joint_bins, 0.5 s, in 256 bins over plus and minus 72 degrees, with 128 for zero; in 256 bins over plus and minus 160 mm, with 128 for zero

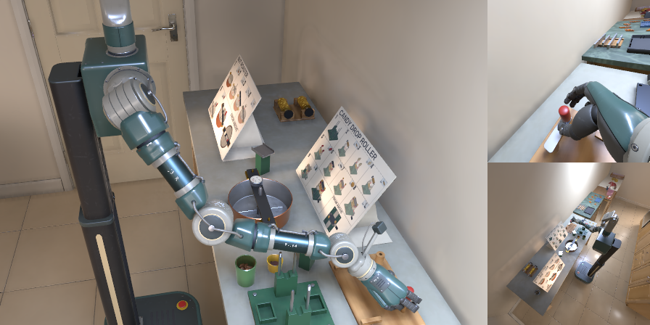R joints 30 29 -4 50 2 -31 89, 699 -487 87, 67 20 -72, 27 -96 -1, 41, tips 15 18 125, 24 74 126, 6 75 125, -10 40 66, -22 39 60. Torso joints 846. Base. Camera 143 -1172 1048, 15 80 -58, 98 -19 0

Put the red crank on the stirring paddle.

130 127 128 125 127 130 128 104 128 127 128 128 128 128 128 129 128 128 128 128 128 128 128 128 128 128 128
